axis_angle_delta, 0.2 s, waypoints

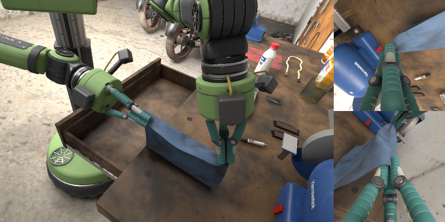R 595 229 1035, 68 72 -14, 25 -5 97, 4. L 709 353 1043, 37 18 -91, -70 -60 -40, 4. Camera 859 169 1315, -69 27 -68, 24 96 13

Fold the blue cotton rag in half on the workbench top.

right position: 0.5 0.3 2.6; rotation: 0.46 0.44 -0.77 2.2; gripper: 0.0
left position: 0.5 0.2 2.7; rotation: 0.45 -0.88 -0.17 2.5; gripper: 0.2
